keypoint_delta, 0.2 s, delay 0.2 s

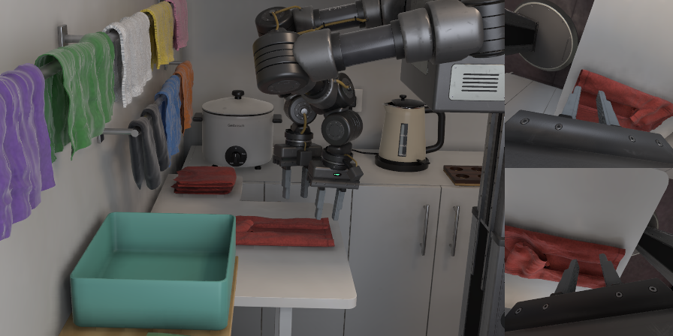R 114 561 1591, -3 100 -9, 92 7 40, 39. L 179 569 1471, -11 99 4, -98 -10 -16, 30. Base. Camera 645, 0 30 95, 100 -1 0

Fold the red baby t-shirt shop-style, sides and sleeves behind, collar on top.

R559512496486498511486501478 L509507489494498521504500509
